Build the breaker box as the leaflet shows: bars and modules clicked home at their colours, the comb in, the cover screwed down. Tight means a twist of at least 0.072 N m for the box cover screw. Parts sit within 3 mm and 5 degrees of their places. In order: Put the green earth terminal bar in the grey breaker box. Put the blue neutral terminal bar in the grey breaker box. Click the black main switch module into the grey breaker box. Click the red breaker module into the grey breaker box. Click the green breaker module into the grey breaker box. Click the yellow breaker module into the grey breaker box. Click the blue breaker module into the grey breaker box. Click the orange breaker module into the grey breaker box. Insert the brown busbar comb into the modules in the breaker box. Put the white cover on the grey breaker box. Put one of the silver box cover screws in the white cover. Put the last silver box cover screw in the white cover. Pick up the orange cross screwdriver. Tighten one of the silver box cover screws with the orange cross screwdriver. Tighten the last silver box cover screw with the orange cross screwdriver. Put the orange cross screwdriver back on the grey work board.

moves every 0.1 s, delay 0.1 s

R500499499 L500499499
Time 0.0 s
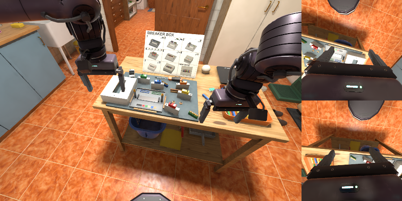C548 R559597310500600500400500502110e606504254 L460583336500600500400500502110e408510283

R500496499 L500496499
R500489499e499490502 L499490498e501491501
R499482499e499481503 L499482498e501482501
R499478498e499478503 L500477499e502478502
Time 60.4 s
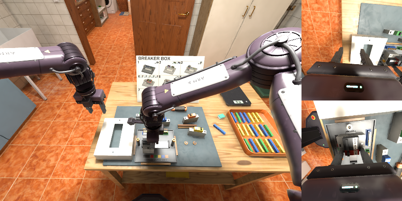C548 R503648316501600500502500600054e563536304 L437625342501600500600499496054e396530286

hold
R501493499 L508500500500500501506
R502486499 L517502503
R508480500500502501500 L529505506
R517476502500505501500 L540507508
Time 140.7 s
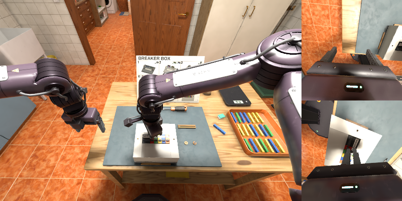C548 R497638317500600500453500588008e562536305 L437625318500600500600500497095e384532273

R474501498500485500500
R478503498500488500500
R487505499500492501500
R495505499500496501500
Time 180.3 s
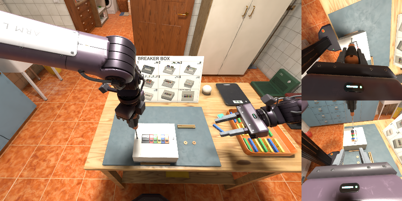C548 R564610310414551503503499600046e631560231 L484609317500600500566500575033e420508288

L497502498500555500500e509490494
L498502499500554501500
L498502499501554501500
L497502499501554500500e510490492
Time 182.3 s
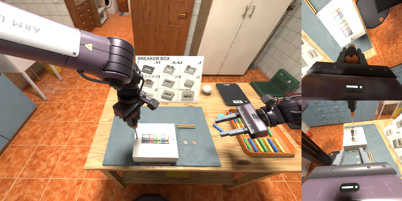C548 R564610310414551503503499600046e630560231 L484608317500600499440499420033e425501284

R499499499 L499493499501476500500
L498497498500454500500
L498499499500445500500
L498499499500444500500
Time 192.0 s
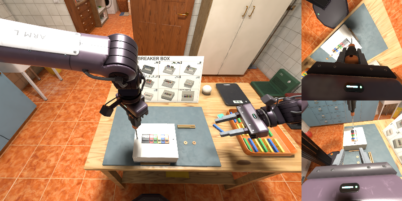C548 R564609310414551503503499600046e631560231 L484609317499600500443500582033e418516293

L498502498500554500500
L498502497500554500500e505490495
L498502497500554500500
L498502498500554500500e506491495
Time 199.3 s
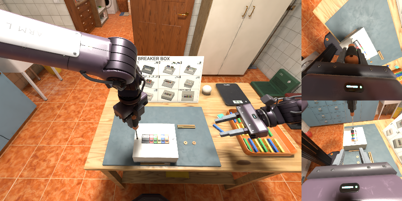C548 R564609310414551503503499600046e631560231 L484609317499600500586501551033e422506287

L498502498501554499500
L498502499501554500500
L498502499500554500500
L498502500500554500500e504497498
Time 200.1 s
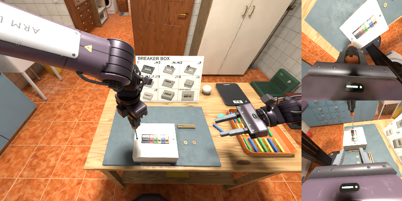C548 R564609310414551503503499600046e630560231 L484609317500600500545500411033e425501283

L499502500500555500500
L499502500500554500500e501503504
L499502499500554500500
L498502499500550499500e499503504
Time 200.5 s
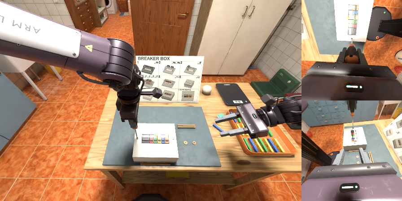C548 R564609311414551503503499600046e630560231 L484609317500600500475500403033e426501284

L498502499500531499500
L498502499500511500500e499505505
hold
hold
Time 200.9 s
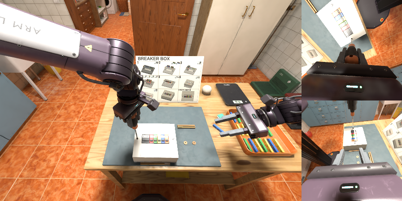C548 R564610310414551503503499600046e631560231 L484609317500600500441500420033e424502285

L499497499
L499494499500497500500
L498494499500476500500
L498497498501454500500
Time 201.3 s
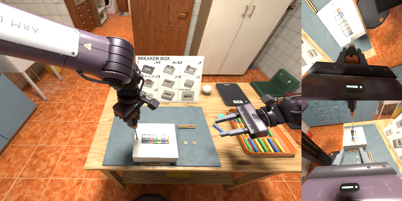C548 R564609310414551503503500600046e630560231 L484608317500600499454499411033e423503284

L499499498501445500500e494510507
L499499498500444500500
L499499499500444500500
L499500499500444500500e495510508
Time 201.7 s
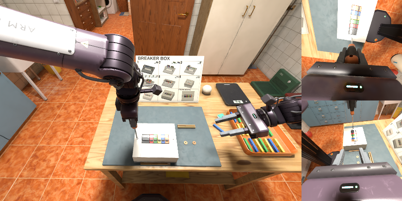C548 R564609310414551503503499600046e631560231 L484607317500600500526500403033e420507288

L499500498500444500500
L499499498500443500500
L500499498500443500500e497510507
L500499499500443500500
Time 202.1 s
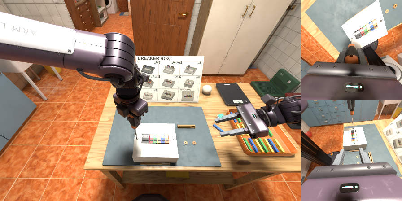C548 R564609310414551503503499600046e631560231 L484607317500600500590500457033e418512290

L499500499500443500500
L499500499500444500500e499509506
L500499499500443500500
L500499499500443500500e502502503
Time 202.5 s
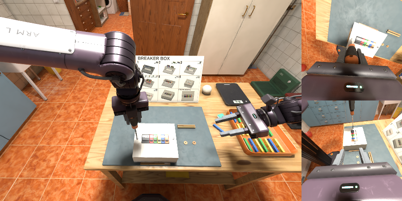C548 R564609310414551503503499600046e631560231 L484607317500600500586500551033e416516293

L500500499500443500500e503498501
L499499499500444500500
L499499499500443500500e502500501
L499500500500443500500e504498500
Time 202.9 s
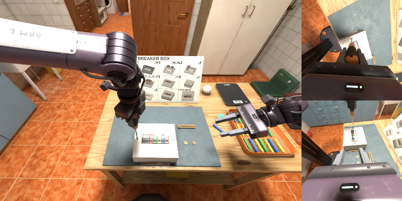C548 R564610310414551503503499600046e631560231 L484608317500600500516500599033e417516293

L499499499500443500500e502502502
L499499499500443500500e502499500
L498499499500444500500e502500500
L499499499500448500500
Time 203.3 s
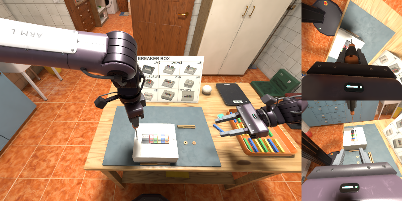C548 R564609310414551503503499600046e631560231 L484607317499600500436500576033e417516293

L499499499500467500500
L498500499500488500500
hold
hold
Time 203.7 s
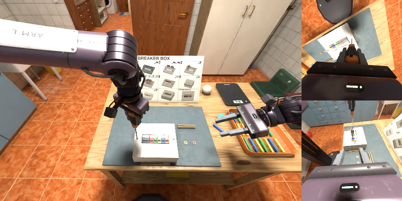C548 R564609310414551503503499600046e631560231 L484607317499600500416500554033e416518294

hold
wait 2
L500504499
L500508499500502500500
L499505498500514499500e503498500
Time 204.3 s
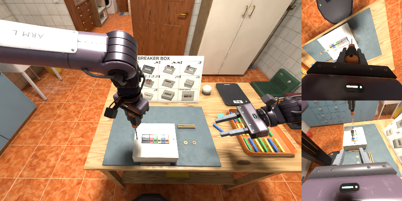C548 R564609310414551503503499600046e631560231 L485609317499600500417499555033e417518295

L499502498500529499500e503494498
L499502498500542500500
L499502498500550500500
L498502498500553500500e505491495
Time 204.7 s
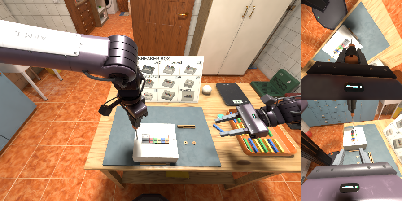C548 R564610310414551503503499600046e631560231 L485609317499600500452500588033e418516294

L498502498500554500500
L498502498500555500500
L497502498500555500500e506490495
L497502498500554500500
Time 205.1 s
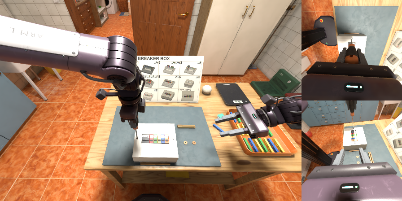C548 R564609310414551503503499600046e631560231 L484609317500600500541500591033e419511291

L497502498500554500500
L497502499500555501500e509490494
L497502499500555501500
L497502499501554501500
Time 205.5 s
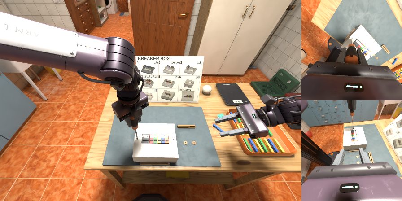C548 R564609310414551503503499600046e630560231 L484609317500600500595500532033e421507288

L497502499501554500500e510489494
L497502500501554500500
L497502500501554501500
L498502501501555501500
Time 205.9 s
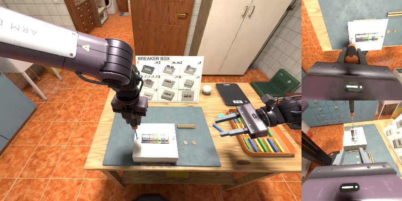C548 R564610311414551503503499600046e631560231 L484609317501600500593499462033e424502285

L498502501501555501500e506498500
L498502501501554500500e501503503
L498502501501554500500e501502502
L498502501501554500500e502501503
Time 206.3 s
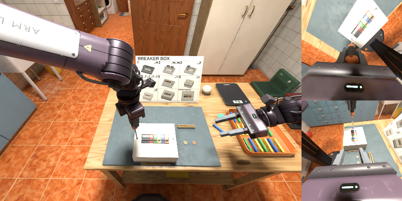C548 R564609311414551503503499600046e630560231 L484609317500600499525499403033e425502284

L499502500501554500500e503500502
L500502500501554500500e503501502
L500502500501551500500e502502502
L499502500501532499500
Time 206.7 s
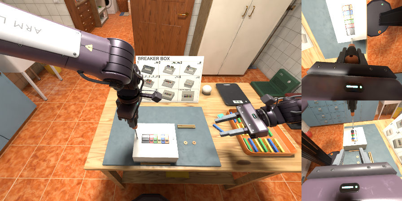C548 R564609311414551503503499600046e630560231 L484609318500600499448499415033e425502284

L499502500501511499500
hold
hold
L499497500
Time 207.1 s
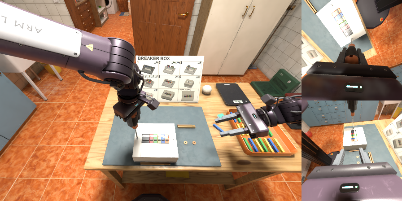C548 R564609311414551503503499600046e631560231 L484609318500600499440499420033e426502284

L499494500501496500500
L499494500501476500500
L498497498500455500500
L498498498500445499500
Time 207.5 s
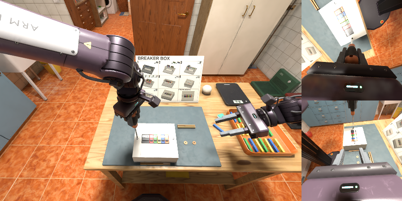C548 R564609310414551503503499600046e630560231 L484607318500600500472500404033e423503285

L498499498500443500500e493510508
L498500498500444500500
L499500498500444500500
L499499497500443500500e496509507
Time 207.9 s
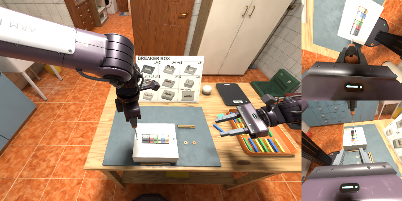C548 R564609310414551503503499600046e631560231 L484607317501600500546500411033e419508288

L498499498500443500500
L499500498500444500500
L499500498500443500500e498510507
L500499498500443500500
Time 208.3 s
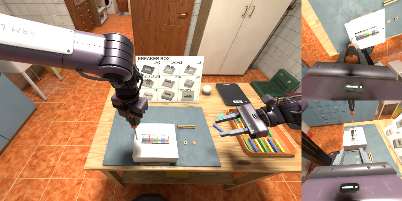C548 R564610310414551503503499600046e631560231 L484608317500600500597500477033e417513291

L500499498500443500500
L500499498500444500500e500509506
L500499498500444500500
L500499499500443500500e504500501
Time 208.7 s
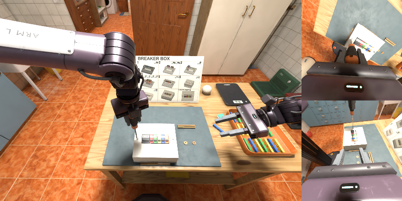C548 R564609310414551503503499600046e631560231 L484607317500600501573500568033e416517293

L500500499500443500500e504498501
L500499499500443500500e502502503
L500500499500443500500e503499501
L499500500500443500500
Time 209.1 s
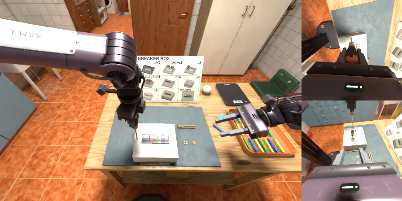C548 R564610310414551503503499600046e630560231 L484608317500600500506500600033e417516293

L499499500500444500500e502500501
L499499500500444500500e502497499
L499499499500447500500
L499499499500467499500e500505503
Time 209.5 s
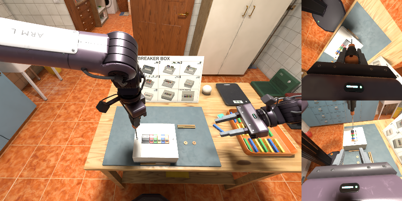C548 R564609310414551503503499600046e631560231 L484607317499600500428499570033e417517294

L499499499500489499500
L499499499
L499500499500500500500
hold
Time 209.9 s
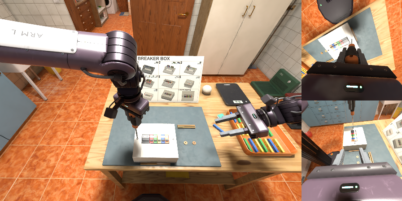C548 R564609310414551503503499600046e631560231 L485608317500600500416500555033e417517294

hold
hold
hold
L498504498
L497507498500502500500
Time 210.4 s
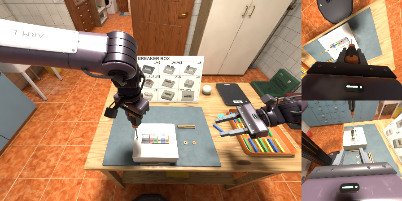C548 R564609310414551503503499600046e631560231 L484608317500600500416500555033e417517294

L498505499500514500500
L499502498500528500500e505495499
L499502498500541500500
L499502498500551500500
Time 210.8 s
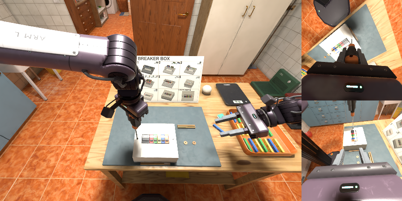C548 R564610310414551503503499600046e631560231 L484609317500600500436500577033e417516293

L498502498500554500500e507490495
L498502498500554500500
L498502498500554500500
L498502498500554501500e508490496
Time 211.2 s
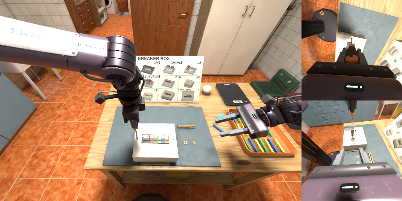C548 R564609310414551503503499600046e631560231 L484609317500600500511500599033e419512291

L498502498500554501500
L498502498501555500500e508490494
L498502498501555500500
L498502498500554500500
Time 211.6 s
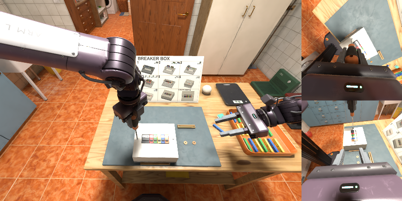C548 R564609310414551503503499600046e630560231 L484609317500600500580500559033e421507288

L498502499500554501500e509490495
L497502499500554500500
L497502499500555500500e510489493
L498502499501555500500
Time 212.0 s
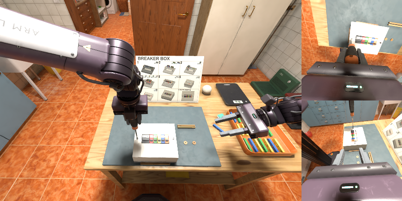C548 R564609311414551503503499600046e631560231 L484609317501600500596499472033e424503285

L498502499501554501500e505498500
L498502499501554501500
L498502500500554500500e502501502
L498502500500555500500
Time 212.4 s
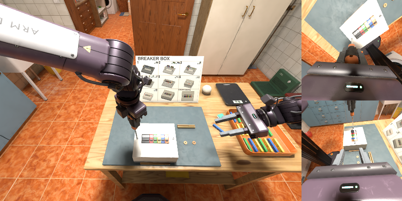C548 R564610311414551503503499600046e630560231 L483609317501600500545500411033e424501284

L498502499501555500500e502502503
L499502499501555500500
L499502500500555500500e502503504
L499502500500552500500
